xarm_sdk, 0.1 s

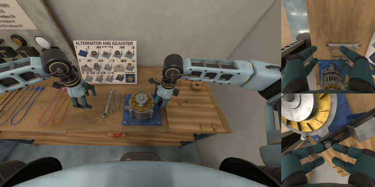R 389 -116 136, -2 -3 -100, 83 -55 0, 17, tips 19 -17 109, 19 17 109, -19 16 109, -19 -16 109. L 379 259 163, 1 0 -100, 100 0 1, 55, tips 19 35 132, 19 -36 131, -19 -35 131, -19 35 131. Base. Head 0 54. Camera 126 1 576, 58 0 -81, 0 -100 0
right.set_servo_cartesian([388.8, -115.8, 136.0, 179.9, 2.1, 56.6])
right.set_gripper_position(132)
right.move_thumb(18.6, -16.7, 108.8)
right.move_index(18.6, 16.9, 108.8)
right.move_middle(-18.6, 16.3, 108.7)
right.move_ring(-18.6, -16.3, 108.7)
left.set_servo_cartesian([379.2, 259.4, 163.5, 179.7, 0.0, 89.8])
left.set_gripper_position(417)
left.move_thumb(18.7, 35.5, 131.5)
left.move_index(18.6, -35.6, 131.3)
left.move_middle(-18.6, -35.2, 131.1)
left.move_ring(-18.6, 34.6, 131.1)
base.move(0.0, 0.0, 0.0)
head.move(0.1, 54.4)

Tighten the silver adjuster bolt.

right.set_servo_cartesian([388.8, -116.0, 135.7, 179.9, 2.1, 56.5])
right.set_gripper_position(64)
right.move_thumb(18.6, -11.6, 108.9)
right.move_index(18.6, 11.9, 108.8)
right.move_middle(-18.6, 11.3, 108.7)
right.move_ring(-18.6, -11.3, 108.7)
left.set_servo_cartesian([379.3, 259.5, 163.4, 179.7, 0.0, 89.8])
left.set_gripper_position(415)
left.move_thumb(18.7, 36.1, 131.4)
left.move_index(18.6, -35.5, 131.4)
left.move_middle(-18.6, -35.1, 131.3)
left.move_ring(-18.6, 34.3, 131.2)
base.move(-0.1, 0.1, 0.0)
head.move(0.0, 54.4)
